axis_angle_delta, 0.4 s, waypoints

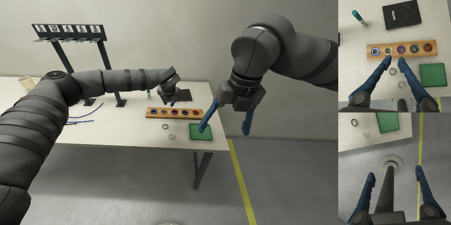R 388 -149 1100, 0 0 -100, 0 -100 0, 124. L 686 45 954, 48 1 -88, -20 -97 -12, 21. Camera 102 6 1431, 72 5 -69, 7 -100 0

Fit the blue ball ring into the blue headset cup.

right position: 0.0 0.0 0.0; rotation: 0.97 0.25 -0.02 0.1
left position: 6.8 -2.3 -9.6; rotation: 0.17 -0.92 -0.36 10.6
